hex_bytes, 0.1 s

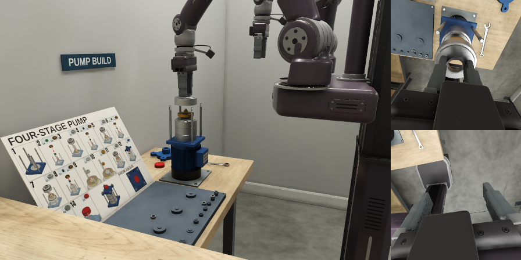R 266 25 1301, -1 100 0, 37 0 93, 94. L -34 146 1058, 1 100 0, 38 0 93, 33. Base. Camera 1180, 0 26 97, 100 0 0

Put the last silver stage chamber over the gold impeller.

8008008008008008000007FE8008AC800800800BC1800800800
